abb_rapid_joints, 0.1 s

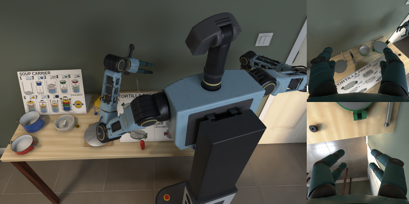R joints -5 76 -9 106 66 -84 42, 385 -462 170, -1 -11 -99, 92 -39 4, 59, tips 19 -38 131, 19 38 131, -19 38 131, -19 -37 131. L joints 22 33 8 140 69 -97 90, 437 168 454, 58 -58 -57, -71 -70 0, 112, tips 19 66 131, 19 -66 131, -19 -66 131, -19 66 131. Torso joints 829. Base. Camera -436 334 1080, 68 -18 -71, -29 -96 -4
T_ROB_R: MoveAbsJ [-4.5,76.0,-8.9,105.9,66.5,-83.7,41.6], vmax, fine, tool0;
T_ROB_R: g_MoveTo 59.1;
T_ROB_R: Set_thumb [18.6,-37.8,131.1];
T_ROB_R: Set_index [18.6,37.5,131.2];
T_ROB_R: Set_middle [-18.6,37.5,131.2];
T_ROB_R: Set_ring [-18.6,-37.5,131.2];
T_ROB_L: MoveAbsJ [22.1,32.7,8.2,139.9,69.5,-96.7,90.0], vmax, fine, tool0;
T_ROB_L: g_MoveTo 111.7;
T_ROB_L: Set_thumb [18.6,66.0,131.1];
T_ROB_L: Set_index [18.6,-66.1,131.0];
T_ROB_L: Set_middle [-18.6,-66.1,131.0];
T_ROB_L: Set_ring [-18.6,66.0,131.1];
Set_torso [828.8];
Set_base [0.0,0.0,0.0];

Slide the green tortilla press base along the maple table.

T_ROB_R: MoveAbsJ [9.3,60.9,-19.2,100.4,56.0,-90.0,37.0], vmax, fine, tool0;
T_ROB_R: g_MoveTo 59.4;
T_ROB_R: Set_thumb [18.6,-38.0,131.1];
T_ROB_R: Set_index [18.6,37.8,131.2];
T_ROB_R: Set_middle [-18.6,37.8,131.2];
T_ROB_R: Set_ring [-18.6,-37.8,131.2];
T_ROB_L: MoveAbsJ [22.3,32.7,8.2,139.8,69.5,-96.8,90.1], vmax, fine, tool0;
T_ROB_L: Set_thumb [18.6,66.1,131.0];
T_ROB_L: Set_index [18.6,-66.2,131.0];
T_ROB_L: Set_middle [-18.6,-66.2,131.0];
T_ROB_L: Set_ring [-18.6,66.2,131.0];
Set_base [0.1,0.1,0.0];
